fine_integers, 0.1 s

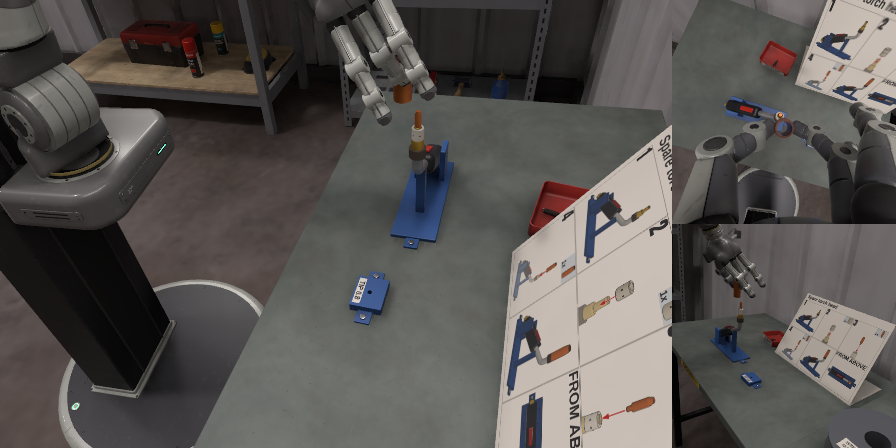R 637 20 310, 51 2 -86, 14 -99 6, 18, tips 0 -23 174, 30 94 177, 0 19 176, -30 99 175. Camera 708 -630 629, -21 71 -68, 98 19 -9
63726,2001,31048,30020,2329,8165,1840,0,-2289,17428,3034,9436,17660,0,1882,17635,-3034,9914,17485

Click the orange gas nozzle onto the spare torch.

63436,2344,30234,30075,2339,8086,357,0,621,16118,3034,9405,17675,0,-2424,15133,-3034,9814,17485
